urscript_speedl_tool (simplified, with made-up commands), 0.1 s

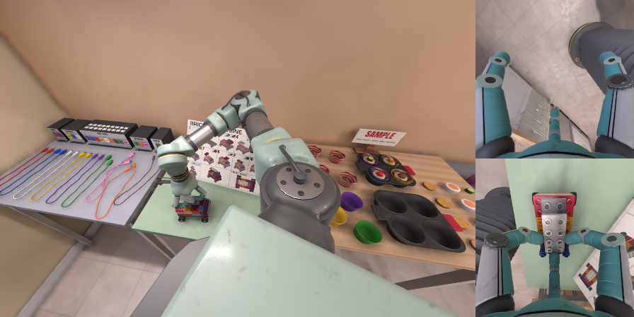R -186 567 332, 3 100 -1, 53 -1 85, 33, tips 0 -26 133, 22 12 133, -19 10 131. L -408 297 -326, 0 100 0, 23 0 97, 142, tips 0 82 147, 71 -41 147, -71 -41 147. Base. Head -62 45. Camera 676, 0 71 71, 100 0 0

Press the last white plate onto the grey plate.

right: speedl(in_tool([0.000, 0.000, 0.000, 0.00, 0.00, 0.00]), a=5)
right: rq_move(203)
right: set_thumb([0.000, 0.000, 0.000])
right: set_index([0.000, 0.000, 0.000])
right: set_middle([0.000, 0.000, 0.000])
left: speedl(in_tool([0.000, 0.000, 0.000, 0.00, 0.00, 0.00]), a=5)
left: rq_move(0)
left: set_thumb([0.000, 0.000, 0.000])
left: set_index([0.000, 0.000, 0.000])
left: set_middle([0.000, 0.000, 0.000])
set_base([0.000, 0.000, 0.00])
set_head([0.00, 0.00])
